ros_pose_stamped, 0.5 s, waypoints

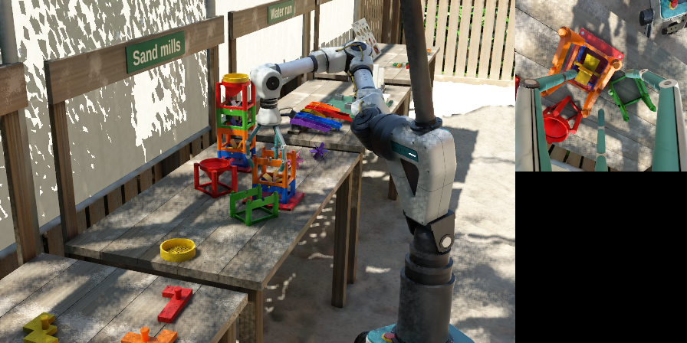R 288 -518 155, -4 -3 -100, 73 68 -5, 107, tips 0 -60 200, 52 30 200, -52 30 200. Base. Camera 1251 1400 903, -41 -85 -34, -90 43 0
pose: {position: {x: 0.2884, y: -0.5178, z: 0.1547}, orientation: {x: -0.397, y: -0.918, z: 0.022, w: 0.013}}
gripper: {position: 0.1073}
thumb: {thumb_x: 0.0000, thumb_y: -0.0602, thumb_z: 0.1997}
index: {index_x: 0.0519, index_y: 0.0302, index_z: 0.1998}
middle: {middle_x: -0.0518, middle_y: 0.0300, middle_z: 0.1997}
base: {forward: 0.0000, left: 0.0000, turn_left: 0.000}

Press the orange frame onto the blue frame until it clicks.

pose: {position: {x: 0.2816, y: -0.5319, z: 0.1964}, orientation: {x: -0.285, y: -0.958, z: 0.016, w: 0.010}}
gripper: {position: 0.1080}
thumb: {thumb_x: 0.0000, thumb_y: -0.0596, thumb_z: 0.1998}
index: {index_x: 0.0524, index_y: 0.0304, index_z: 0.1998}
middle: {middle_x: -0.0523, middle_y: 0.0301, middle_z: 0.1996}
base: {forward: -0.0001, left: 0.0000, turn_left: 0.000}
